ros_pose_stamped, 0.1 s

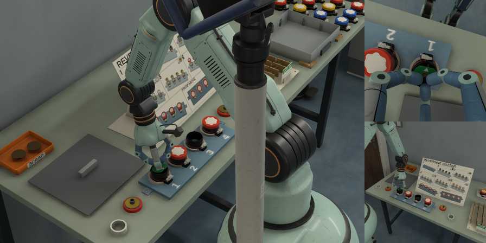R 371 -51 859, -26 -2 -97, 24 97 -8, 8, tips 0 -13 132, 10 5 132, -11 6 132. Base. Camera -401 899 1996, 46 -63 -62, -81 -59 1
pose: {position: {x: 0.3707, y: -0.0514, z: 0.8591}, orientation: {x: -0.123, y: -0.984, z: 0.024, w: 0.128}}
gripper: {position: 0.0081}
thumb: {thumb_x: 0.0000, thumb_y: -0.0130, thumb_z: 0.1319}
index: {index_x: 0.0096, index_y: 0.0054, index_z: 0.1317}
middle: {middle_x: -0.0105, middle_y: 0.0059, middle_z: 0.1317}
base: {forward: 0.0000, left: 0.0000, turn_left: 0.000}

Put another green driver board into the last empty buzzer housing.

pose: {position: {x: 0.3735, y: -0.0510, z: 0.8583}, orientation: {x: -0.125, y: -0.986, z: 0.021, w: 0.113}}
gripper: {position: 0.0000}
thumb: {thumb_x: 0.0000, thumb_y: -0.0071, thumb_z: 0.1279}
index: {index_x: 0.0032, index_y: 0.0000, index_z: 0.1266}
middle: {middle_x: -0.0025, middle_y: 0.0020, middle_z: 0.1264}
base: {forward: -0.0001, left: 0.0000, turn_left: 0.000}
